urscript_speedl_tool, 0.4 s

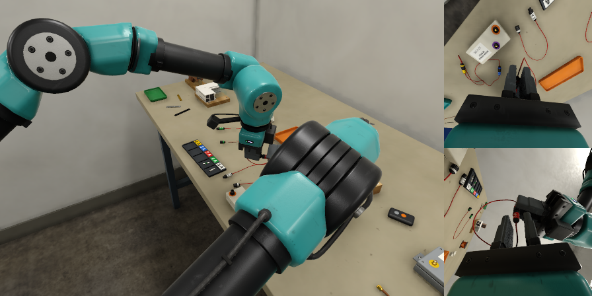R 112 447 583, -94 -1 35, -22 -76 -61, 23. L 63 447 590, -1 98 19, 34 -18 92, 11. Camera 600, -2 59 81, 100 4 0

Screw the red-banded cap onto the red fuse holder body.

speedl(in_tool([0.008, 0.021, -0.002, 0.00, -0.01, -1.93]), a=5) # right
rq_move(193) # right
speedl(in_tool([0.000, 0.000, 0.000, 0.00, 0.00, 0.00]), a=5) # left
rq_move(255) # left
